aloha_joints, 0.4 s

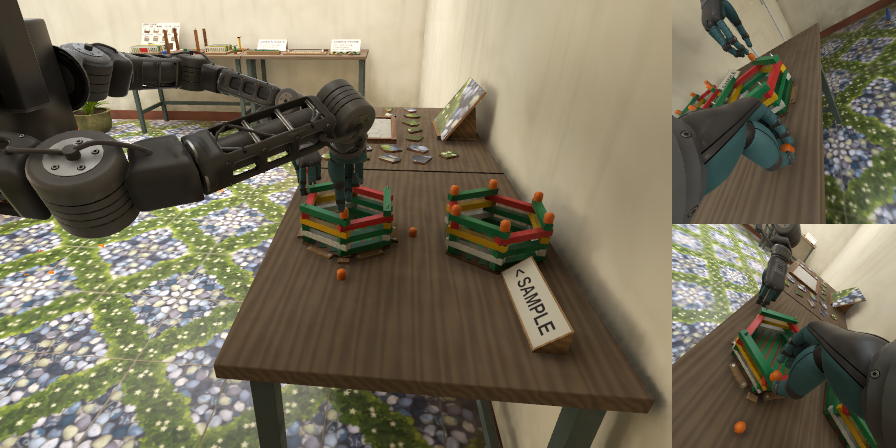R joints 79 3 -67 48 94 -74 -50, 631 75 935, 0 -1 -100, 1 100 -1, 29, tips 15 25 124, 24 69 125, 6 69 125, -10 41 66. L joints 64 76 -75 101 108 -52 -46, 505 334 841, 0 0 -100, -50 87 0, 9, tips 15 -33 124, 24 -56 126, 7 -58 125, -10 -40 61. Torso joints 267. Base. Camera 703 -652 1280, -10 87 -48, 99 11 -1
[1.110, 1.319, -1.315, 1.769, 1.879, -0.900, -0.799, 0.10, 0.015, -0.033, 0.124, 0.024, -0.056, 0.126, 0.007, -0.058, 0.125, -0.010, -0.040, 0.061, 1.377, 0.046, -1.162, 0.831, 1.636, -1.296, -0.880, 0.30, 0.015, 0.025, 0.124, 0.024, 0.069, 0.125, 0.006, 0.069, 0.125, -0.010, 0.041, 0.066, 0.267, 0.000, 0.000, 0.000]

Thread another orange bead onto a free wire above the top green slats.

[1.244, 1.212, -1.247, 1.794, 1.803, -1.049, -0.577, 0.00, 0.017, -0.048, 0.119, 0.022, -0.047, 0.122, 0.006, -0.049, 0.121, -0.010, -0.041, 0.058, 1.328, 0.263, -1.196, 1.102, 1.581, -1.195, -0.634, 0.30, 0.015, 0.025, 0.124, 0.024, 0.069, 0.125, 0.006, 0.069, 0.125, -0.010, 0.041, 0.065, 0.265, 0.000, 0.000, 0.000]
